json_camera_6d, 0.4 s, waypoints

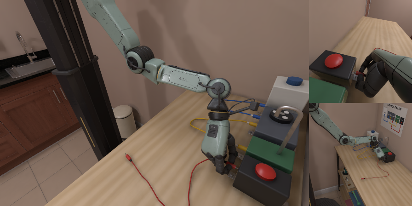R 255 213 501, 48 82 31, -69 58 -43, 0, tips 22 42 128, 25 67 130, 8 55 76, -14 52 67. Base. Camera 520, -9 -83 -56
{"arm": {"position": [0.255, 0.213, 0.501], "rotation": [0.536, 0.006, -0.844, -0.692, 0.577, -0.435], "gripper": 0.000, "thumb": [0.022, 0.042, 0.128], "index": [0.025, 0.067, 0.130], "middle": [0.008, 0.055, 0.076], "ring": [-0.014, 0.052, 0.067]}, "base": [0.000, 0.000, 0.000]}

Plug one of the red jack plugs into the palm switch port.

{"arm": {"position": [0.257, 0.214, 0.500], "rotation": [0.536, 0.005, -0.844, -0.691, 0.577, -0.435], "gripper": 0.000, "thumb": [0.026, 0.060, 0.118], "index": [0.029, 0.050, 0.119], "middle": [0.008, 0.055, 0.076], "ring": [-0.014, 0.052, 0.068]}, "base": [0.000, 0.000, 0.000]}
